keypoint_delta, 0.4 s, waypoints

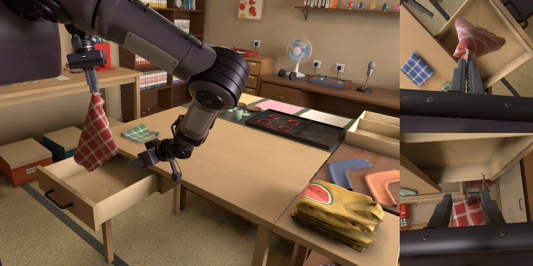R -178 474 850, -73 53 44, -53 -2 -85, 43. L -335 267 946, 21 97 -14, -98 20 -7, 3. Base. Camera 1332, 2 39 92, 100 -6 0

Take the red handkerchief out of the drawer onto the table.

R504507509482470505485470503 L502495501502500505493502495 B500500500
